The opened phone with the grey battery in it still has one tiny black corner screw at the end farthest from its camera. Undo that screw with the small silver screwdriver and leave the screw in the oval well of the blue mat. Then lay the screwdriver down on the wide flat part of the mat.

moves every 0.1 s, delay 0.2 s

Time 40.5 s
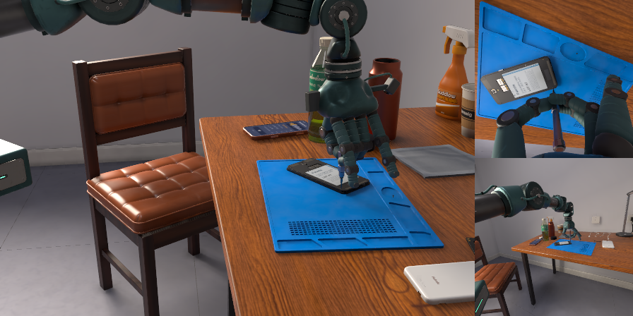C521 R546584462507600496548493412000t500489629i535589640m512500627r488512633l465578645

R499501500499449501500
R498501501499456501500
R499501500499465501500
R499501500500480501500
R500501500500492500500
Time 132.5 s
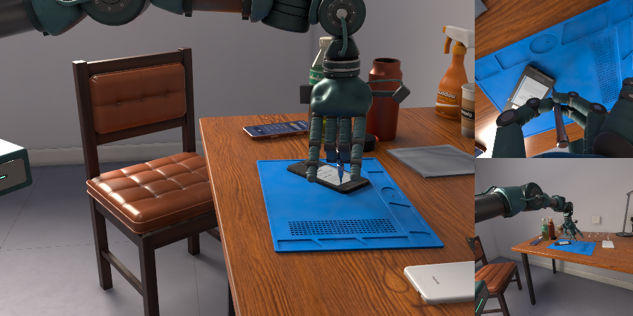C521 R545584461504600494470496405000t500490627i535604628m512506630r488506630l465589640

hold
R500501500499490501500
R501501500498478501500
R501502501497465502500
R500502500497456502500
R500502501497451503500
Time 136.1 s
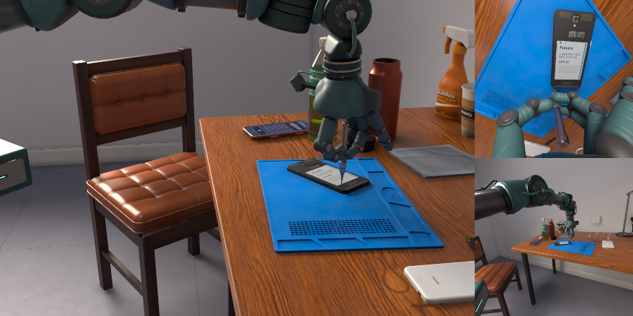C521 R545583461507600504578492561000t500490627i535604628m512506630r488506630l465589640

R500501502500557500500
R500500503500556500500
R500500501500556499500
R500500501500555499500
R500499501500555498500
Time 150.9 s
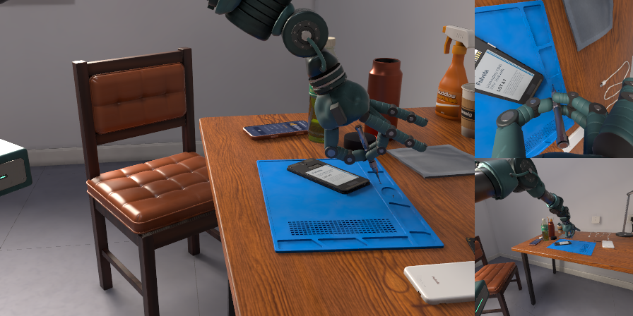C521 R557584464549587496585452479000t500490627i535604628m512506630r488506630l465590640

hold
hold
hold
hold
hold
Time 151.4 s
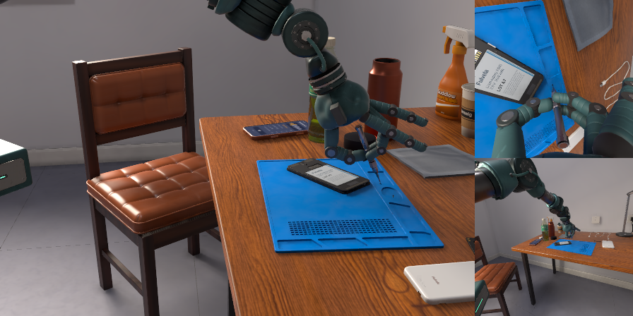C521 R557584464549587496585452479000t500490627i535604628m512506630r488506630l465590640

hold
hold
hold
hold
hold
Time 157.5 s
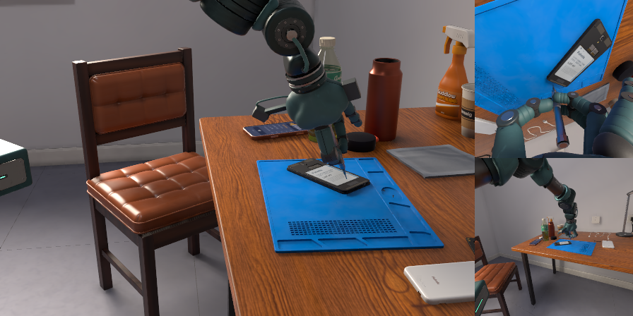C521 R542581459539590519510475596000t500490627i535604628m512506630r488506630l465590640

R487502493491459491500
R488505495491461491500
R490510496494471493500
R494515498497482496500
R498516499499492498500
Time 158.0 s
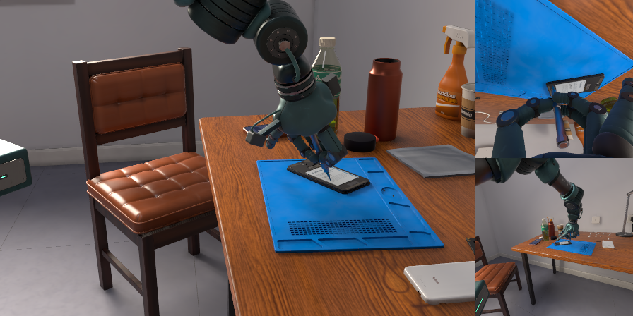C521 R535582456534589529442495582000t500490627i535604628m512506630r488506630l465590640

R500512500499498500500
R498507498497500502500
R496505496495501504500
R495505496494500506500
R494505496494500507500
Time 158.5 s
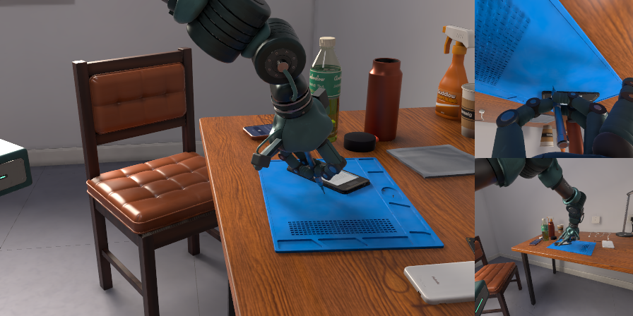C521 R533588455531590531430500571000t500490627i535604628m512506630r488506629l465590640

R494506496494500507500m500496497r500499500
R495507496494501507500
R496507496494500507500m501493495r500502502
R497508496494500507500m501494496r499503503
R497509495495500508500m502493495r499503504
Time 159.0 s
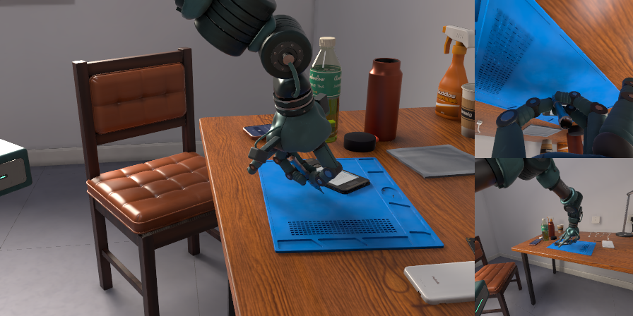C521 R531590453522595522430500571000t500490628i535604628m512509632r488504627l465590640

R497509495495500508500
R498510495495500509500
R499509497495500508500
R499510496495500508500m500494496
R500509496495499508500
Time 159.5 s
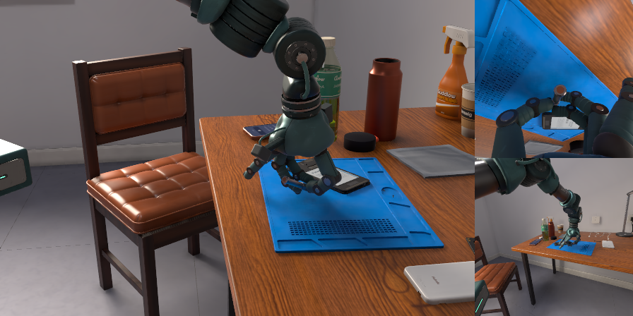C521 R529593451510598514430497571001t500489628i535604628m512512634r488504626l465590640

R501510496494499508500
R502508496494500507500r500501502
R501505498t500505496m500495498r500501501
hold
hold
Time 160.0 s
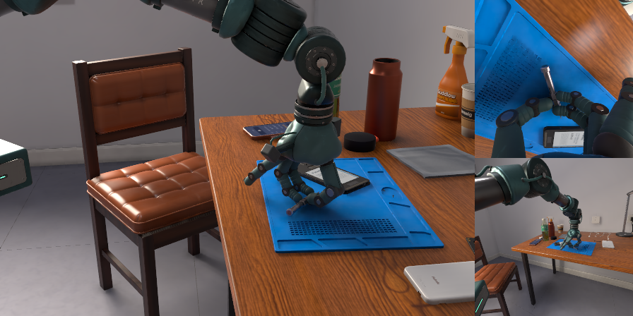C521 R529597448497600506430494571001t500488629i535604628m512511633r488505627l465590640

Rt500504497m500496498r500502502
R500501500t500501499m500499499r500500501l500501500
Rt500499500m500501500r500501500
hold
Rt500498500m500501500l500500501
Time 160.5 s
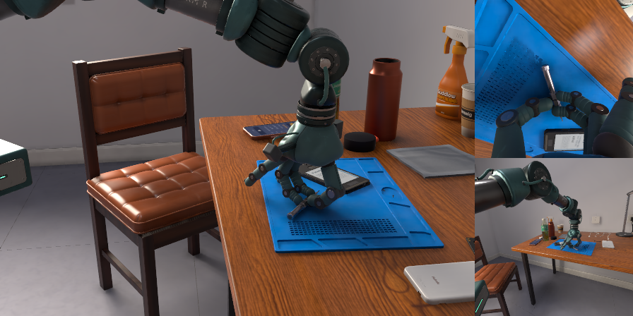C521 R529597448496600505430494571001t500488629i535604628m512511633r488504626l465590640

Rm500502500r500502501l500498501
Rt500496500m500504500r500505501l500499501
Rt500494500m500507499r500511503l500504497
Rt500491500i500499501m500508498r500518505
Rm500505498r500519506l500511492
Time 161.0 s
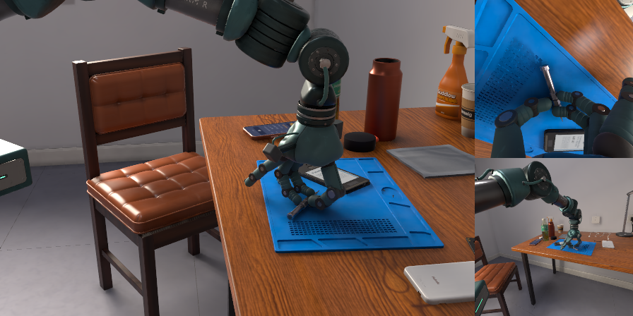C521 R529598448496600504430494571004t500486629i535604628m512514633r488505625l465587641

Rr500518506l500507494
Rt500497499r500515505l500505496
Rr500508503l500506495
Rt500499500r500496500l500507494
Rr500491499
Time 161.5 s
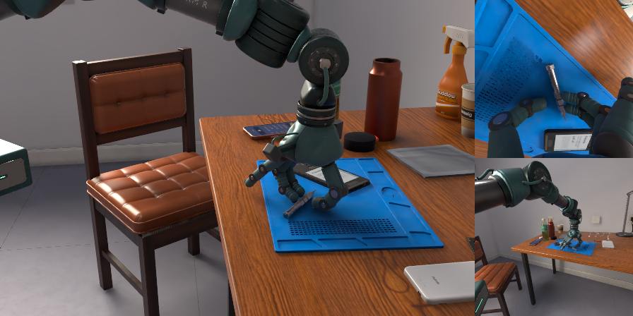C521 R529598448496600505430494571027t500479628i535603629m512520631r488527631l465595635

hold
R500499500t500495501m500504500r500499499
R499497501t500492500m500508499r500506499
R498493501t500489500m500511499r500510499
R498486502t500487504m500512504r500512504
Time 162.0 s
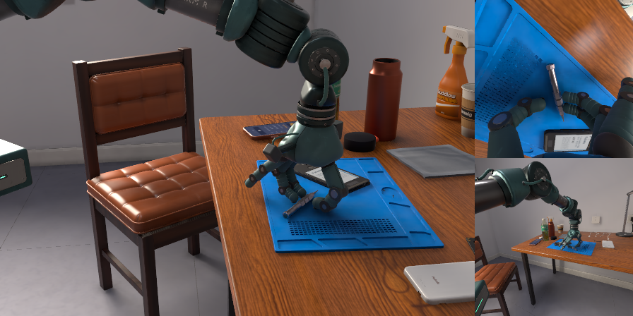C521 R529598448496600504430494571026t500477628i535603629m512521631r488522631l465602629

R498479501t500487509m500512509r500511509
R496471502500500498500t500487512m500508511r500508511
R491466501499500494500t500490511m500508510r500508510
R485462501499500488500
R479462501499500484500
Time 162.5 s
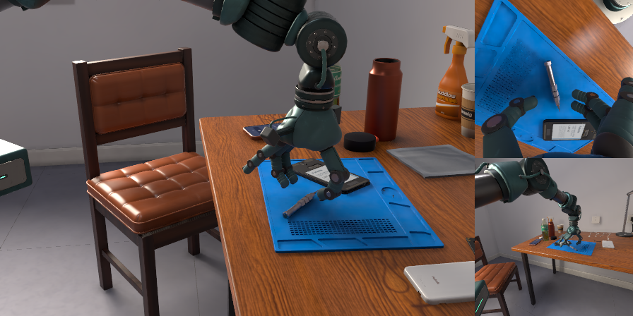C521 R528590449497600504430495571058t500462635i535603629m512538639r488538639l465602629

R475460501498500481500
R474462501498500481500r500500501
R479469501498500484500
R486481500499500490500t500501500
R493490501500500495500
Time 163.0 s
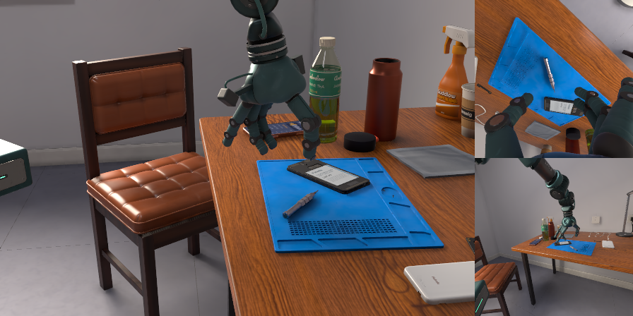C521 R518571449524597502431516571070t500454643i535603629m512543645r488543645l465602629

hold
hold
hold
hold
hold
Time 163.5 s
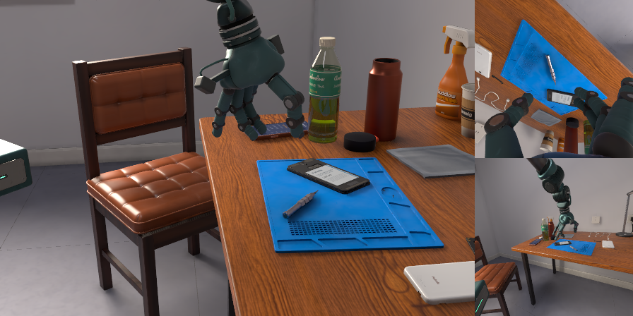C521 R515565449533594501433523571070t500455643i535603629m512543645r488543645l465602629

hold
hold
hold
hold
hold
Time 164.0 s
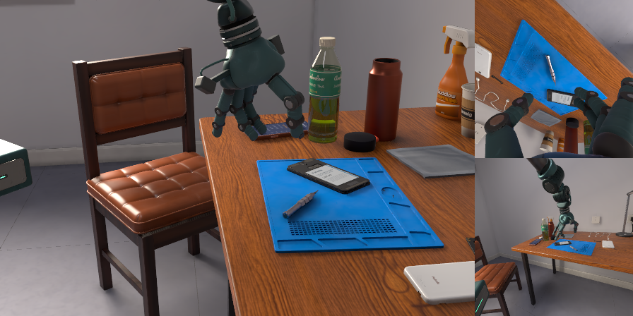C521 R515565449533594501433523571069t500455643i535603629m512543645r488543645l465602629

hold
hold
hold
hold
hold
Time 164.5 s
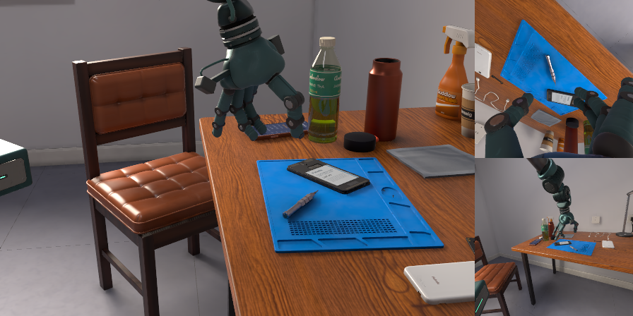C521 R515565449533594501433523571069t500455643i535603629m512543645r488543645l465602629

done
